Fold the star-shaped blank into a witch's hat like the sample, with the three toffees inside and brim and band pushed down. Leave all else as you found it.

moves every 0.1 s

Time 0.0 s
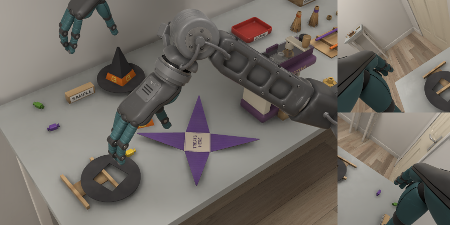C544 R459651468500600501419501442096t515488623i521606624m504606625r487607622e529643544 L491652390500600499581501559096t515512623i521394624m504394625r487393622e591646400

hold
R500498500 L500498500
R500493500e500493500 L500493500e500493500
R500486500e500485500 L500486500e501485500
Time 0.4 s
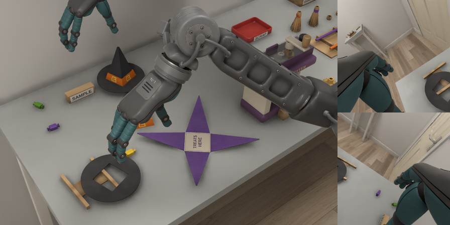C544 R459648468500600501419501442096t515488623i521606624m504606625r487607622e529642544 L491649390500600499581501559096t515512623i521394624m504394625r487393622e591645400

R499480500e500479500 L500480500e500480500
R500476500e498479499 L500476500e498479500
R500474500e497480498 L500474500e497478500
R500476500e498480499 L500476500e498479500
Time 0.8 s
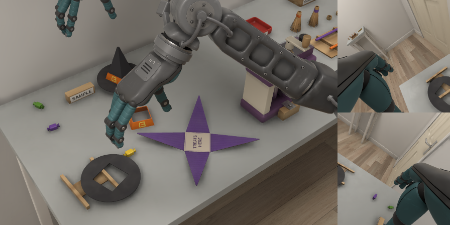C544 R458638468500600501419500442096t515488623i521606624m504606625r487607622e529633544 L491639390500600499581501559096t515512623i521394624m504394625r487393622e590637400

R500479500e500479500 L500479500e500479500
R500480500e501478501 L500480500e500479500
R500480500e501478501 L500480500e501479500
R500479500e500479500 L500479500e500479500
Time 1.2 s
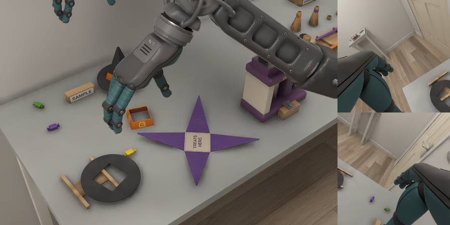C544 R458629468500600501419501442096t515488623i521606624m504606625r487607622e528624544 L491630390500600499581501559096t515512623i521394624m504394625r487393622e590627400

R500479500e500479500 L500480500e500479500
R500480500e501479500 L500480500e500479500
R500480500e501479500 L500480500e500479500
R500479500e500479500 L500479500e500479500
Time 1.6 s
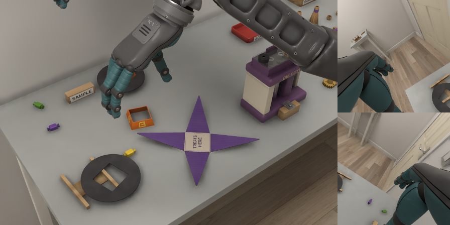C544 R458620468500600501419501442096t515488623i521606624m504606625r487607622e529615544 L491621390500600499581500559096t515512623i521394624m504394625r487393622e590618400

R500482500e502479501 L500481500e501479500
R500488500e504480502 L500487500e503481500
R500495500
R500498500 L500499500
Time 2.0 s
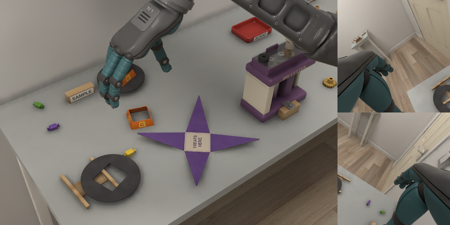C544 R458616468500600501419501442096t515488623i521606624m504606625r487607622e530607544 L491617390500600499581500559096t515512623i521394624m504394625r487393622e591611400

hold
hold
hold
R506506500500499500500 L506505503500502500500e509499491
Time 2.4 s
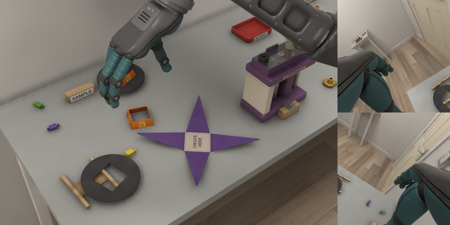C544 R459616468500600501419500442096t515488623i521606624m504606625r487607622e529608544 L491617390500600499581501558096t515512623i521394624m504394625r487393622e591611400

R514513500500497500500 L513512508500505500500e521498484
R526524499500495500500 L523523513500509500500e536500490
R534532499500493500500 L530531519501512500500e547501502
R540538499500492500500 L536537522501514500500
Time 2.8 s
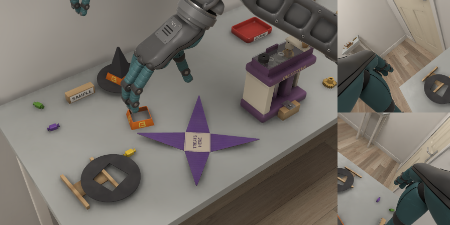C544 R468625468500600501423501436096t515488623i521606624m504606625r487607622e540604551 L499626395500600499587500548096t515512623i521394624m504394625r487393622e605611397

R542539499499492500500 L537537523500514500500
R543540498499492500500 L537538523500514500500
R543540499500491500500 L537538523500515500500
R543540499500491500500 L538538523501515500500
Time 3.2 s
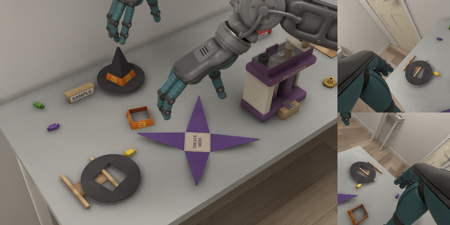C544 R489644467500600501433500426096t515488623i521606624m504606625r487607622e554595559 L517644406500600499597500526096t515512623i521394624m504394625r487393622e627607395

R542539499499492500500 L538538523501515500500
R540538499499492500500 L536537522500514500500
R537535498500492500500 L533534520500513500500
R528527499500494500500 L525525515501510500500
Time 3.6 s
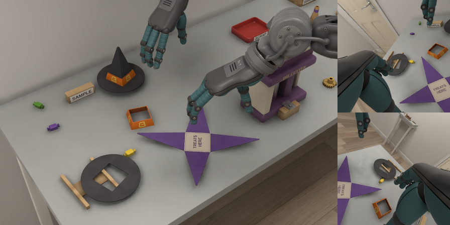C544 R505660466500600500442500418096t515488623i521606624m504606625r487607622e561589563 L532659416500600500600500505096t515512623i521394624m504394625r487393622e642599391

R519518499500496500500 L517517509501506500500
R508508500 L507508505500503500500
R502502500
hold
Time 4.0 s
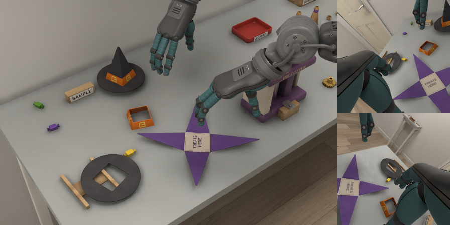C544 R509663466500600500444500417096t515488623i521606624m504606625r487607622e562588563 L535662417500600500600500501096t515512623i521394624m504394625r487393622e644597390

hold
hold
B501500497
B502500491
B503500485
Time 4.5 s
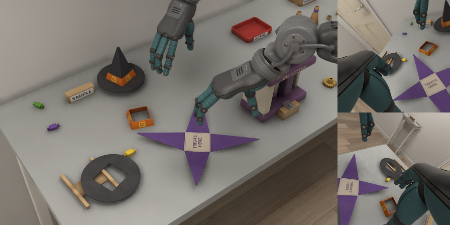C544 R509663467500600500444500417096t515488623i521606624m504606625r487607622e563588563 L534662417500600500600500501096t515512623i521394624m504394625r487393622e643597389

B505500479
B507500472
L500500499 B508500466
B509501460
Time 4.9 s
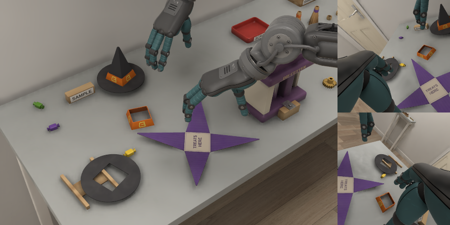C544 R506663471500600500437500422096t515488623i521606624m504606625r487607622e568588562 L528662419500600500600500493096t515512623i521394624m504394625r487393622e634597382

B511501455
R500500499 B513501450
B515503445
B517504439
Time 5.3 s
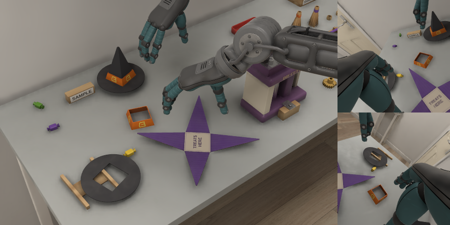C544 R503663477500600500426500433096t515488623i521606624m504606625r487607622e577588558 L517662423500600500598500478096t515512623i521394624m504394625r487393622e617597371

B518504435
B520505431
B521507428
B522509424
